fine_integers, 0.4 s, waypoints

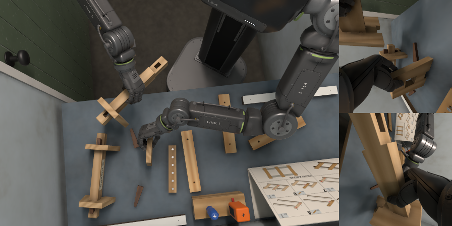R 443 -175 198, 55 -14 -83, 17 98 -6, 24, tips 13 18 104, 18 56 105, 3 55 105, -10 53 102, -23 52 92. L 555 -41 121, 65 28 -71, -33 94 8, 12, tips 15 -25 104, 19 -50 105, 3 -48 105, -10 -46 102, -24 -45 92. Base. Camera 538 37 1062, -13 -7 -99, -50 87 0
44300,-17493,19845,1890,25409,-1383,2407,1267,1849,10444,1768,5571,10544,312,5461,10523,-1001,5314,10218,-2340,5179,9196,55492,-4148,12106,-3568,23433,2533,1189,1474,-2459,10448,1898,-5028,10483,287,-4789,10518,-1043,-4599,10179,-2365,-4542,9196,0,0,0

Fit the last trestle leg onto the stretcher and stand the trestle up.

44253,-17471,19956,1888,25390,-1388,951,1310,5353,9040,1668,3682,9817,357,4590,10163,-980,4632,9940,-2240,5046,9088,54924,-4000,20942,-2375,23532,1980,5,1534,-5438,9088,1687,-3476,9844,360,-3899,10061,-984,-4280,10027,-2359,-4529,9195,-3,-19,-1
